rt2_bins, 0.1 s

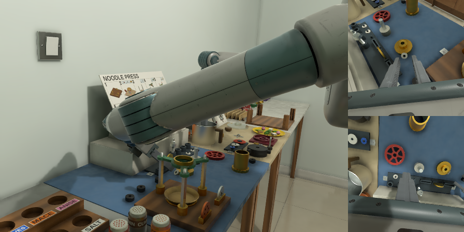R 561 -301 162, 0 0 -100, 4 100 0, 0. L 595 -51 49, -40 -62 -67, -84 54 0, 34. Base. Camera 151 808 449, 44 -87 -22, -89 -46 5

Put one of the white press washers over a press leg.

0 128 128 128 128 128 128 255 128 128 128 128 128 128 187 128 128 128
